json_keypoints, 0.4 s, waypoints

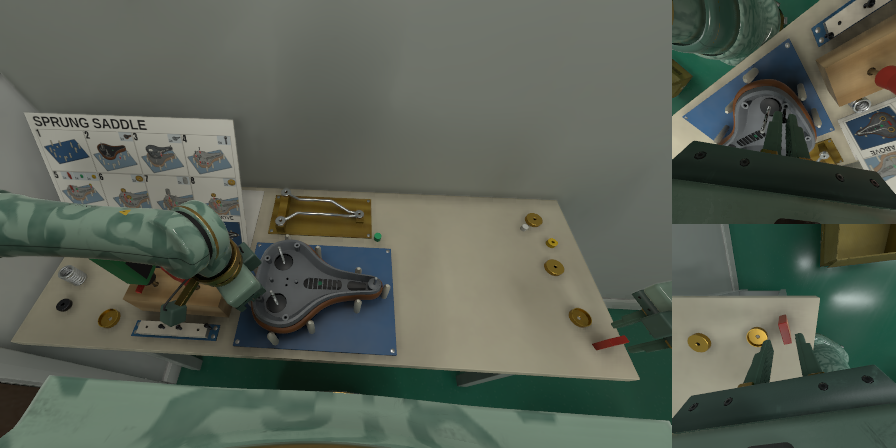R 282 -516 67, 0 0 -100, -97 -23 0, 32. L 307 167 114, 9 -11 -99, 70 71 -1, 7. Base. Camera 123 4 615, 56 4 -83, 6 -100 0
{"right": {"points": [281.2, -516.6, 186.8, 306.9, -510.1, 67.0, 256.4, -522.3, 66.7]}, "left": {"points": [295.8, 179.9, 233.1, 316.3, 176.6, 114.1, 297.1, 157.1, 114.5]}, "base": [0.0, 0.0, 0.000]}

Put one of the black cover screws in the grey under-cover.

{"right": {"points": [281.1, -516.5, 186.7, 306.8, -510.0, 66.9, 256.3, -522.2, 66.6]}, "left": {"points": [296.0, 180.8, 225.8, 315.6, 176.6, 106.8, 298.3, 159.0, 107.1]}, "base": [0.3, 0.2, 0.000]}
